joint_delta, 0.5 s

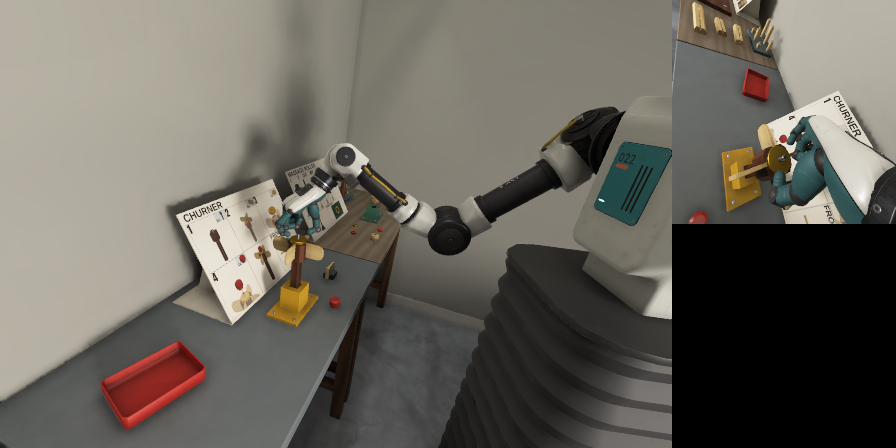R joints 37 9 86 27 -91 -27, 592 -233 219, 0 0 -100, 85 52 0, 27, tips 16 18 107, 16 76 107, 6 43 75, -10 40 66, -21 40 59. Torso joints 443. Base. Camera 474 477 563, 3 -92 -38, -99 -8 11

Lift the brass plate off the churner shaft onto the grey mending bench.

R485500491502527491501t500500500i500500500m500500500l500500500 B500500500
